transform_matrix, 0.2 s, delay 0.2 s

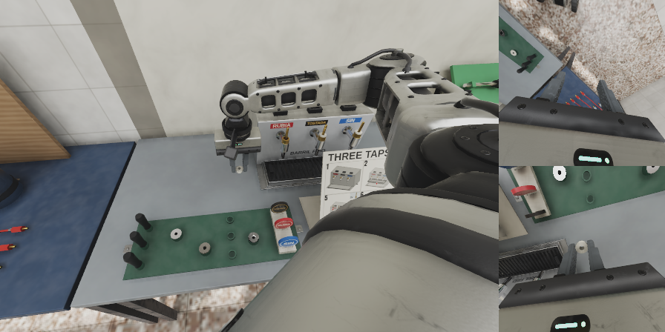R 403 -284 933, 0 0 -100, 57 82 0, 22. L 320 329 1159, 1 0 -100, 0 100 0, 61. Base. Head -42 47. Camera 100 -53 1346, 51 -45 -73, -66 -75 0
right matrix: -0.822 0.570 0.002 0.403 0.570 0.822 0.002 -0.284 -0.001 0.003 -1.000 0.933; gripper: 0.022
left matrix: -1.000 0.003 0.006 0.320 0.003 1.000 -0.002 0.329 -0.006 -0.002 -1.000 1.159; gripper: 0.061
base: 0.000 0.000 0.000
head: -0.726 0.821

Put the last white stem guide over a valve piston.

right matrix: -0.821 0.571 0.001 0.401 0.571 0.821 0.000 -0.375 -0.001 0.001 -1.000 0.974; gripper: 0.000
left matrix: -1.000 0.003 0.006 0.320 0.003 1.000 -0.001 0.329 -0.006 -0.001 -1.000 1.159
head: -0.723 0.821
